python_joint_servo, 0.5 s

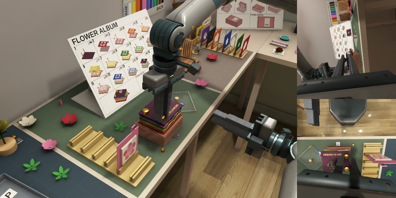R joints 98 18 -107 102 -86 74 -89, 565 -23 105, 0 0 -100, 16 99 0, 19. L joints 7 -1 -80 109 -79 -78 -22, 430 -147 79, 100 -9 0, 0 0 -100, 16. Torso joints 697. Base. Camera 258 531 631, 44 -68 -59, -83 -56 2
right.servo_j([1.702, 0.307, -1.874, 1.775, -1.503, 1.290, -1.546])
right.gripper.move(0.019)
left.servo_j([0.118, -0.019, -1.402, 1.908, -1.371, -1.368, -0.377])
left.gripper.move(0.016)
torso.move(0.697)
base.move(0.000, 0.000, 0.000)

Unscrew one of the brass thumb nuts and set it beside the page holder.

right.servo_j([1.685, 0.315, -1.843, 1.773, -1.511, 1.315, -2.724])
right.gripper.move(0.014)
